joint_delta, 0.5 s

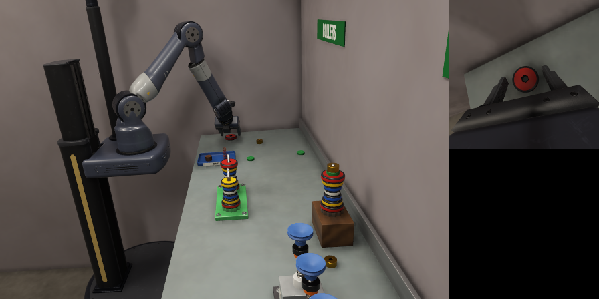R joints -26 54 101 93 32 40, 434 318 29, 11 64 -76, 99 -16 0, 75. Torso joints 520. Base. Camera 487 -1329 580, -5 93 -36, 100 2 -9

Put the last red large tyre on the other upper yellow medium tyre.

R500517497524499473500 B500500500
